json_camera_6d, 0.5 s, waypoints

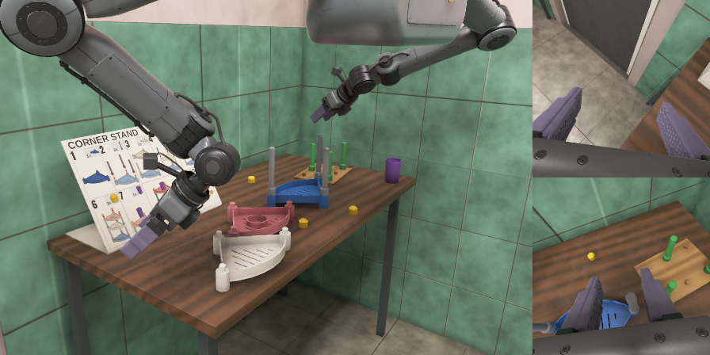R 182 -202 1479, -51 43 74, 75 -20 63, 48. L -234 111 823, -72 65 24, 4 -31 95, 94. Base. Camera 1245, 1 -95 -31
{"right": {"position": [0.182, -0.202, 1.479], "rotation": [-0.425, -0.878, 0.221, 0.750, -0.204, 0.629], "gripper": 0.048}, "left": {"position": [-0.234, 0.111, 0.823], "rotation": [-0.690, -0.696, -0.202, 0.036, -0.311, 0.950], "gripper": 0.094}, "base": [0.000, 0.000, 0.000]}

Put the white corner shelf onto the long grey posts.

{"right": {"position": [0.152, -0.191, 1.378], "rotation": [-0.550, -0.827, 0.118, 0.552, -0.254, 0.794], "gripper": 0.032}, "left": {"position": [-0.235, 0.110, 0.822], "rotation": [-0.689, -0.696, -0.202, 0.036, -0.311, 0.950], "gripper": 0.094}, "base": [0.000, 0.000, 0.000]}
